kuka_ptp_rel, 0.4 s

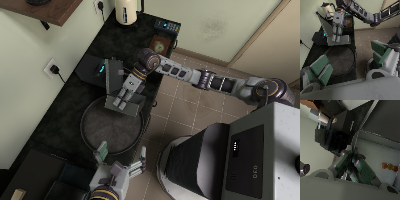R joints 35 27 -18 109 -108 83 49, 608 -81 238, 30 75 -59, 1 -62 -78, 2. L joints 56 50 -30 116 -73 82 -17, 499 101 364, 7 -78 -62, -98 -18 11, 112. Torso joints 358. Camera 434 134 883, 8 -39 -92, -95 -32 6

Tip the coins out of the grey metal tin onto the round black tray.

R: PTP_REL {A1 -3.51, A2 -8.27, A3 1.11, A4 -2.63, A5 -0.59, A6 -11.06, A7 0.97}
R: GRIP(0.0)
L: PTP_REL {A1 0.20, A2 -0.06, A3 0.02, A4 -0.07, A5 0.07, A6 0.11, A7 0.11}
SET_torso({t1 -1.5})
